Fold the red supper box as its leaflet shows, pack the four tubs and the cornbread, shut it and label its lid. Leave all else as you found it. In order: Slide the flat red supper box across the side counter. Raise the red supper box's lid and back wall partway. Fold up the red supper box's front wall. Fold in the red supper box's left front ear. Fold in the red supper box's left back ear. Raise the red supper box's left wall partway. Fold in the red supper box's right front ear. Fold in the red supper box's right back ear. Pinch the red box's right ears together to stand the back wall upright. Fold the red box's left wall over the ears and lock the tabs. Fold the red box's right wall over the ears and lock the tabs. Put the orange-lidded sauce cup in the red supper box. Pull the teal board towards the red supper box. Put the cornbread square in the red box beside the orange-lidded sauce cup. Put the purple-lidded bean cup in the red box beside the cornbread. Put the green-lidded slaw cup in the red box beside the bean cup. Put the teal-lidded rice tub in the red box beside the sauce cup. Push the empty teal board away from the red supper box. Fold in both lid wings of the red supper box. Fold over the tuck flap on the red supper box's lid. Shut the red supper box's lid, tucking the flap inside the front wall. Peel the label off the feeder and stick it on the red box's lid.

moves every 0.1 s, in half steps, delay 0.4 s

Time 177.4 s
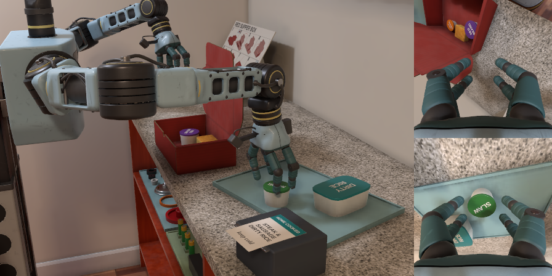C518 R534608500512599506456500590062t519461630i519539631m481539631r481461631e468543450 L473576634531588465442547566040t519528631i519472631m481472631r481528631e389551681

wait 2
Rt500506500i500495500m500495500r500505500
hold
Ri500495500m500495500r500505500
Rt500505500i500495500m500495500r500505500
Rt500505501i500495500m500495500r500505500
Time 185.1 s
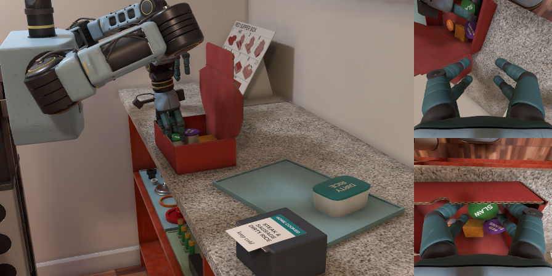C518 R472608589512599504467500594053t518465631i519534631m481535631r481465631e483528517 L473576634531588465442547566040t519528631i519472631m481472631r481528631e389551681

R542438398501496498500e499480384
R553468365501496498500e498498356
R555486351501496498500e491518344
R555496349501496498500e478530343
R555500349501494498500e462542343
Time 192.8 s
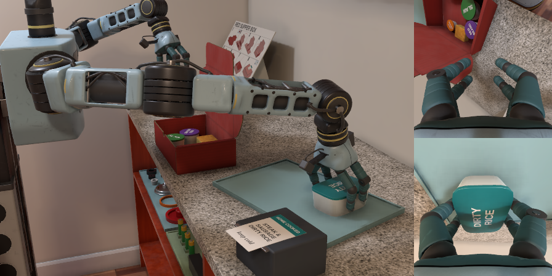C518 R568612495519596520441495581071t518456631i519543631m481544631r481455631e483549469 L473576634531588465442547566040t519528631i519472631m481472631r481528631e389551681

R496416501
R498438499
R498468499500498500500
hold
hold
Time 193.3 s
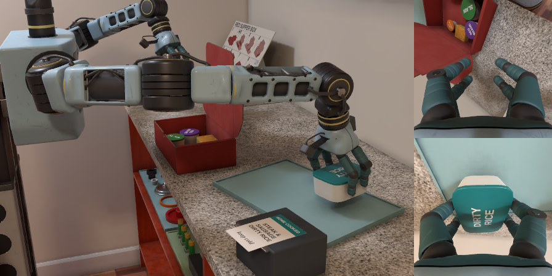C518 R568602495519596520441494581071t518456631i519543631m481543631r481455631e482545468 L473576633531588465442547566040t519528631i519472631m481472631r481528631e389551681

hold
R443490518500482500500e473488455
R391482537500464500500e444486416
R352476549500450500500e431490404
R343474551500446500500e435502420
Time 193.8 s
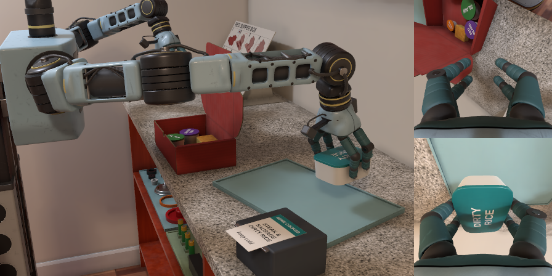C518 R568594495519596520440494580071t518456631i519543631m481543631r481455631e482543469 L473576634531588465442547566040t519528631i519472631m481472631r481528631e389551681

R345476551501446502500e441508436
R347478552501446502500e448510448
R347478554501446502500
R346478556501446502500
R352478565501444504500
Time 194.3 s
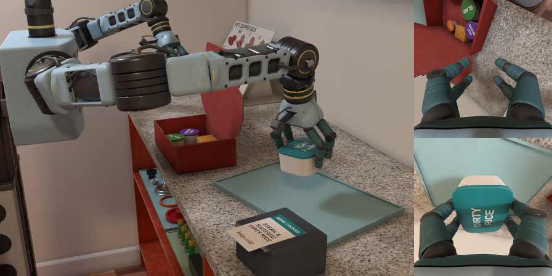C518 R546591503514596524422496562071t518456631i519543631m481543631r481455631e471541453 L473576633531588465442547566040t519528631i519472631m481472631r481528631e389551681

R364482581501444504500
R389490604499446504500e533474530
R412498627499450502500e559458557
R432502643501454502500e578452587
R444504653501456502500e584454610
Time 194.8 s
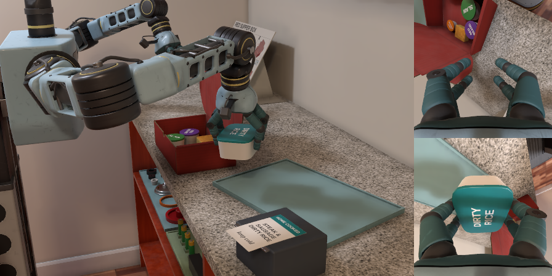C518 R512587516504596528403496526071t518456631i519543631m481543631r481455631e460544443 L473576633531588465442547566040t519528631i519472631m481472631r481528631e389551681

R452508655501458502500e582462626
R455518649502460501500e572476632
R464540619504470501500e554498612
R474566582504480501500e537514578
R485584541504490501500
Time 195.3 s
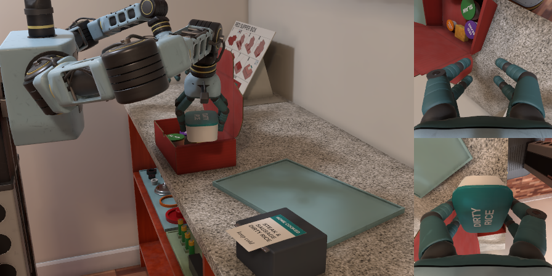C518 R493586544492596526401495488071t518456631i519543631m481543631r481455631e473535457 L473576634531588465442547566040t519528631i519472631m481472631r481528631e389551681

R492590514
R496580501502498499500
R497566497
R498546499
R498532499
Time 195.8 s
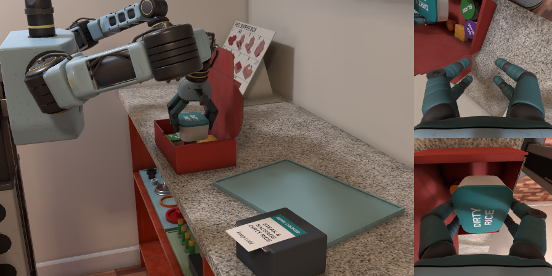C518 R486597568485596523406494467071t518456631i519543631m481543631r481455631e485534480 L473576634531588465442547566040t519528631i519472631m481472631r481528631e389551681

R499518498
hold
hold
hold
R498502499t500508500i500487499m500487499r500514500
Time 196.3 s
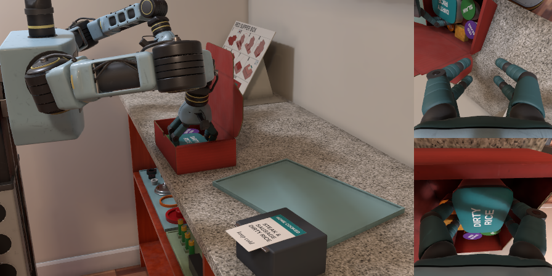C518 R486611569486596524406494466071t518456631i519543631m481543631r481455631e487541481 L473576634531588465442547566040t519528631i519472631m481472631r481528631e389551681

Rt500503500i500496500m500496500r500505500
Rt500499500i500501500m500501500r500499500
Rt500497500i500503500m500503500r500497500
R499500498t500495500i500505500m500504500r500495500
Rt500495500i500507500m500505500r500494500
Ri500507500r500494500
Rm500502500
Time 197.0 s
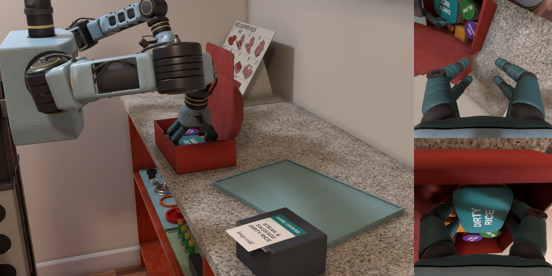C518 R486612569486596524406495466074t518455631i519544631m481545631r481454631e487541481 L473576634531588465442547566040t519528631i519472631m481472631r481528631e389551681

R499498498i500504499e499492502
R500482494t500501500
R503462490i500503499r500498501
R503440490r500502500
R502422492i500499500r500503500
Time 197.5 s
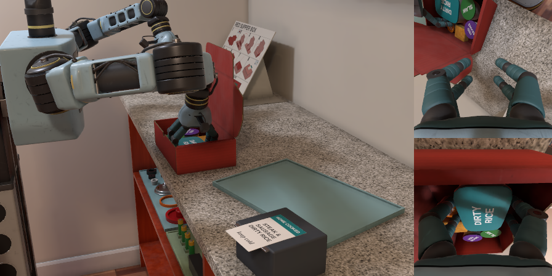C518 R486612569486596524406495466085t518450631i519550632m481550631r481448631e487541481 L473576634531588465442547566040t519528631i519472631m481472631r481528631e389551681

R500400492500504500500e487462488
R498390483500512500500e480456476
R506406441500534500500i500498500e464468434
R516438396502558499500e443490391
R531472363502576499500e426514368
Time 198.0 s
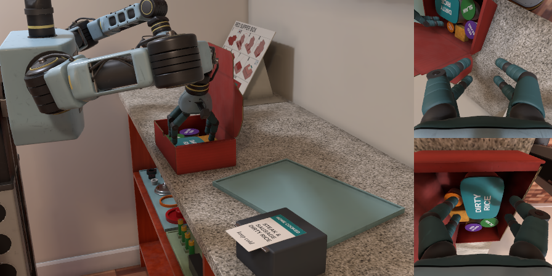C518 R487601567486596524406495466085t518450631i519552631m481550631r481449631e485537479 L473576634531588465442547566040t519528631i519472631m481472631r481528631e389551681

R546498353501584496500
R570518366501586498500
R594532385499584498500
R614540407499580498500
R626546418497578497500t500499500
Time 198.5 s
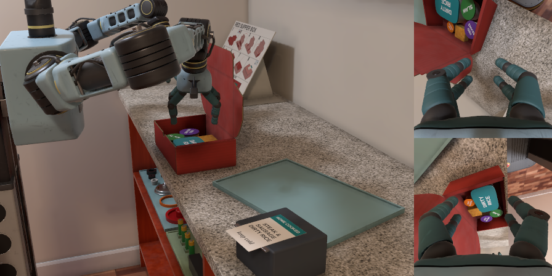C518 R491585549498596529400497503084t518450631i519550631m481550631r481450631e475532462 L473576634532588465442547566040t519528631i519472631m481472631r481528631e389551681

R630548426497576495500e505504504
R623548430497572495500e512500509
R584532450497550495500
R540516474
hold
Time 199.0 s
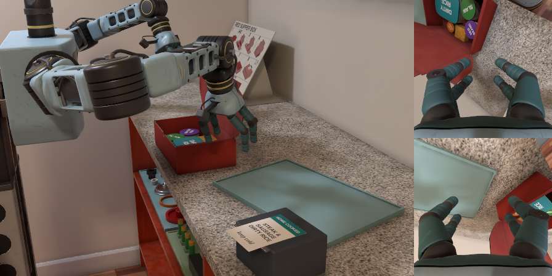C518 R514593526516595525421497561084t518450631i519550631m481550631r481450631e464541447 L473576634531588465442547566040t519528631i519472631m481472631r481528631e389551681

hold
hold
hold
hold
hold
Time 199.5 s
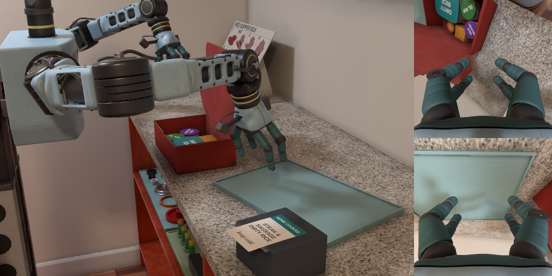C518 R528598517524595518441499581084t518450631i519550631m481550631r481450631e466541449 L473576634531588465442547566040t519528631i519472631m481472631r481528631e389551681

R498500499
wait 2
R498536499500502500500
R498572499
R496586499500504500500
R496574499
R496554499
R501536498
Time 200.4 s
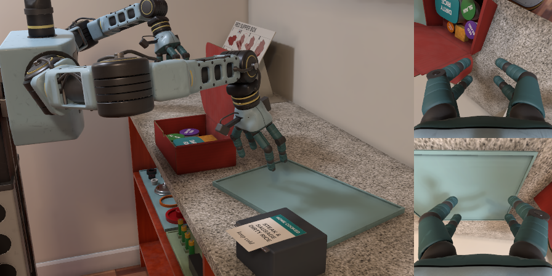C518 R528600517524595518441500581084t518450631i519550631m481550631r481450631e466542449 L473576634531588465442547566040t519528631i519472631m481472631r481528631e389551681

R520520487
R542508474
R561508465
R569508461502498499500i500498501e516496517
R569508461502498499500e516498517
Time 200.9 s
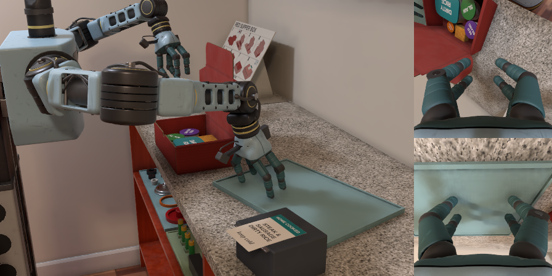C518 R528616517524595517442500582084t518450631i519550631m481550631r481450631e468546450 L473576634531588465442547566040t519528631i519472631m481472631r481528631e389551681

R569508461
R567508460t501499501i500496501
R567508460
R569508461502498499500i500496501
R569510459
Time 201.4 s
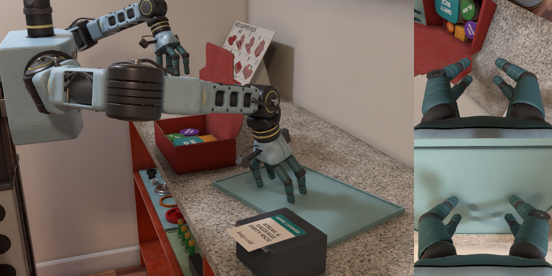C518 R540616511525595517442500581086t518450631i519552631m481550631r481450631e471545453 L473576634532588465442547566040t519528631i519472631m481472631r481528631e389551681

R569510461
R567510460500498500500i500497500
R567510460t500498500
R564510462502498499500
R545510473
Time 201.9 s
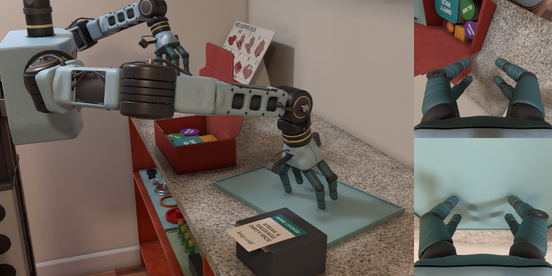C518 R555616503524595518441500581083t519451631i519550631m481550631r481450631e476547458 L473576634532588465442547566040t519528631i519472631m481472631r481528631e389551681

hold
Ri500499500
hold
Ri500498501
R501506496t500498499
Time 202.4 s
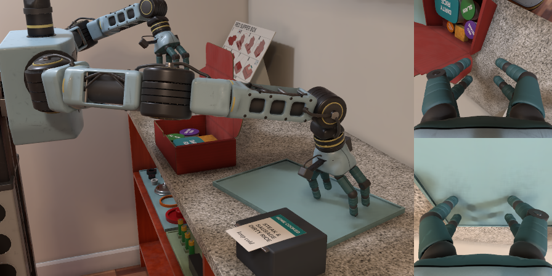C518 R569616495524595518440500580083t519450631i519549631m481550631r481450631e483550469 L473576634532588465442547566040t519528631i519472631m481472631r481528631e389551681

R501484496
R496460501502502501500e497474495
R469444514499510504500i500498500e482464474
R434450528498520508500t500501500i500501499e476460460
R406468541497528512500e466466451
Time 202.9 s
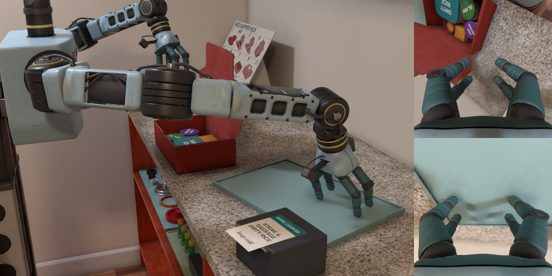C518 R570616495524595518440500580085t519449631i519551631m481550631r481450631e483550469 L473576634532588465442547566040t519528631i519472631m481472631r481528631e389551681

R394486548496534514500t500501501
R388496553498536516500i500501500
R386500554498538516500
R386498554498538516500
R384498553497538518500e487486488
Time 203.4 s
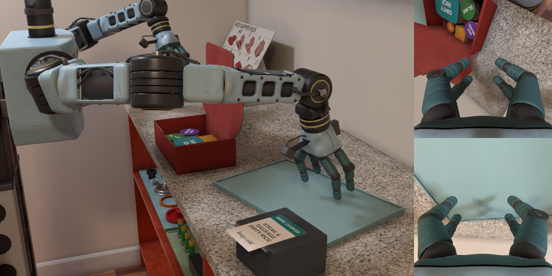C518 R559607500522597514451499587084t519449630i519549631m481550631r481450631e478543462 L473576634531588465442547566040t519528631i519472631m481472631r481528631e389551681

R384500553497536518500e493484496
R384500553497536518500
R384500553497538518500
R384498551497538518500
R386498552497538518500
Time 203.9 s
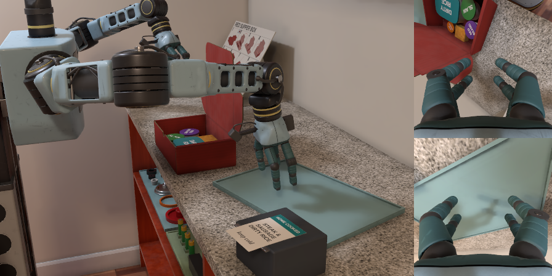C518 R534607512515599506480497598084t519450631i519550631m481550631r481450631e472540455 L473576634531588465442547566040t519528631i519472631m481472631r481528631e389551681

R391500549495536517500
R425500533497524512500e511486520
R460500516
hold
hold
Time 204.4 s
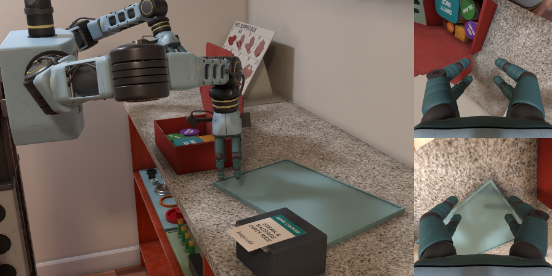C518 R508607524504600501509499600084t519450631i519550631m481550631r481450631e472538456 L473576634531588465442547566040t519528631i519472631m481472631r481528631e389551681

hold
R498522501
R498544501
R498558501
R501558502
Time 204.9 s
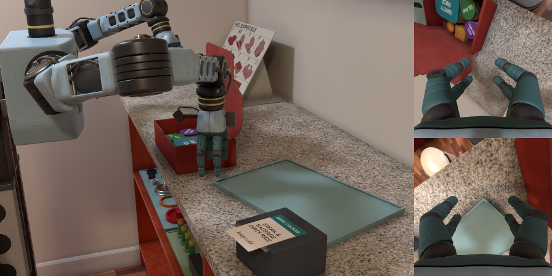C518 R501607527500600500517500599084t519450631i519550631m481550631r481450631e473536458 L473576634531588465442547566040t519528631i519472631m481472631r481528631e389551681

R511542499
R522522494
R535506487
R545502479
R552500470500500500500
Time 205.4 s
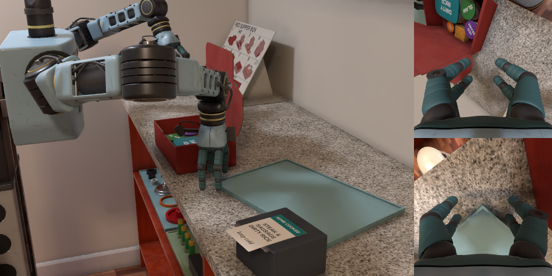C518 R501617528500600500517501599084t519450631i519550631m481550631r481450631e475539459 L473576634531588465442547566040t519528631i519472631m481472631r481528631e389551681

R557500466m500499500e500500500
R558500464e501498502
R557500466m500498500
R557498466501498498500
R557498466
